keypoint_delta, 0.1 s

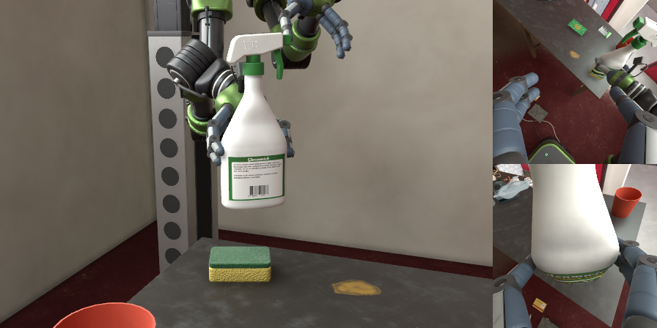R 12 176 766, 19 56 -81, -97 0 -23, 95, tips 0 -56 145, 12 56 147, -12 57 146. L 135 9 981, 7 72 -69, -93 -19 -30, 102, tips 0 60 146, 12 -59 147, -12 -59 147. Camera 364, 0 25 97, 100 0 0

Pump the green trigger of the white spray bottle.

R527498557498500507531500501t500527499i500477500m500476500 L471493486508484483508497501t500500500i500500500m500500500
